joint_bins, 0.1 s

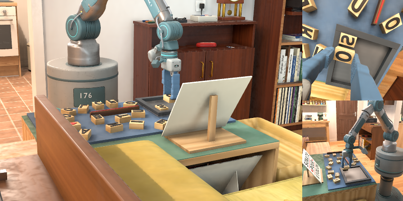R joints -26 37 103 0 39 -71, 522 242 77, 0 0 -100, -99 -12 0, 49. Torso joints 65. Base. Camera 2029 -358 515, -91 32 -28, 33 94 2

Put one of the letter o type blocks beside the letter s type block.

128 129 128 128 127 128 115 128 128 128 128
